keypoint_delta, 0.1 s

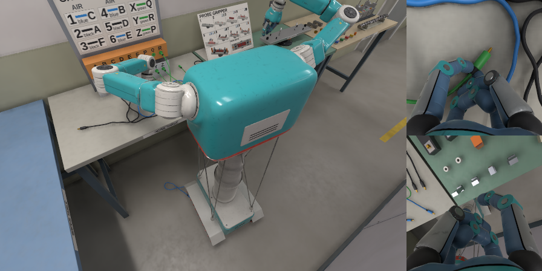R 347 479 1102, -15 98 14, 71 20 -67, 0, tips 0 18 95, 15 0 123, 0 -16 67, -15 0 123. L -297 740 823, -8 92 -38, -19 -39 -90, 0, tips 0 -18 95, 11 0 122, 0 16 67, -5 0 120. Base. Camera 1597, 1 78 62, 100 -1 0

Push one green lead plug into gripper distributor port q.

R500500500t500506489i500500500m500500509r500500500 L499484501506500498505500499t500494489i487500492m500501509r514500491 B500500500
